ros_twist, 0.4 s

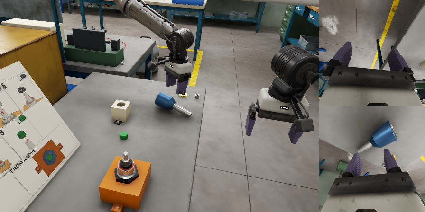R 176 -316 914, 0 0 -100, -71 -71 0, 58. L 447 -35 968, 0 0 -100, 0 -100 0, 94. Camera 960 -215 1319, -83 -17 -53, -23 97 4

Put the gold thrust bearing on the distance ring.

right_twist: {linear: {x: -0.214, y: 0.030, z: -0.091}, angular: {x: 0.00, y: 0.00, z: 0.00}}
right_gripper: {position: 0.058}
left_twist: {linear: {x: 0.000, y: 0.000, z: 0.000}, angular: {x: 0.00, y: 0.00, z: 0.00}}
left_gripper: {position: 0.094}
